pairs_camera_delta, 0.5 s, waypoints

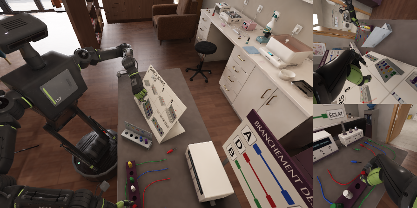R -98 443 631, 52 21 83, 59 61 -52, 2, tips 15 35 124, 16 59 125, 7 44 64, -10 41 57, -22 41 52. L -71 -42 905, 57 57 60, 9 -76 64, 24, tips 15 -20 124, 15 -74 126, 7 -43 74, -10 -40 66, -21 -39 59. Base. Camera 842, 0 -65 -76

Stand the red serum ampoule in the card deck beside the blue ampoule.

R: position x=-2 y=-51 z=-46 grip=-2 thumb thumb_x=+2 thumb_y=+12 thumb_z=-4 index index_x=+2 index_y=-12 index_z=-4 middle middle_x=+0 middle_y=+1 middle_z=-2 ring ring_x=-1 ring_y=+2 ring_z=-2 little little_x=+0 little_y=+1 little_z=-1 | L: position x=+0 y=+0 z=+0 grip=+1 thumb thumb_x=+0 thumb_y=+0 thumb_z=+0 index index_x=+0 index_y=+0 index_z=+0 middle middle_x=+0 middle_y=+0 middle_z=-1 ring ring_x=+0 ring_y=+0 ring_z=+0 little little_x=+0 little_y=+0 little_z=+0 | base forward=+0 left=+0 turn_left=+0.0
